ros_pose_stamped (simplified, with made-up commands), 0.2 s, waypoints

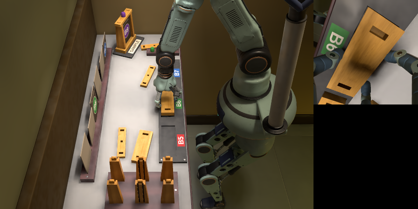R 306 -7 38, 0 0 -100, 100 0 0, 69, tips 0 -47 147, 34 21 146, -35 20 146. Base. Camera 336 952 1095, 0 -66 -75, -100 0 -1
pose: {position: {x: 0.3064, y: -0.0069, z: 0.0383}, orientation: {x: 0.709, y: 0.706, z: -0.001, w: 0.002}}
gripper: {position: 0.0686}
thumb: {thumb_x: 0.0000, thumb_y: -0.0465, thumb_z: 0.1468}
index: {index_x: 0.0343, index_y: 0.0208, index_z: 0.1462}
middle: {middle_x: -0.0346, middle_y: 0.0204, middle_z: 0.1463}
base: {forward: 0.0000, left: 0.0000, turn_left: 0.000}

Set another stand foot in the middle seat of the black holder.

pose: {position: {x: 0.3066, y: -0.0063, z: 0.0379}, orientation: {x: 0.707, y: 0.707, z: 0.000, w: 0.000}}
gripper: {position: 0.0536}
thumb: {thumb_x: 0.0000, thumb_y: -0.0368, thumb_z: 0.1456}
index: {index_x: 0.0333, index_y: 0.0149, index_z: 0.1453}
middle: {middle_x: -0.0333, middle_y: 0.0138, middle_z: 0.1453}
base: {forward: -0.0002, left: 0.0000, turn_left: 0.000}
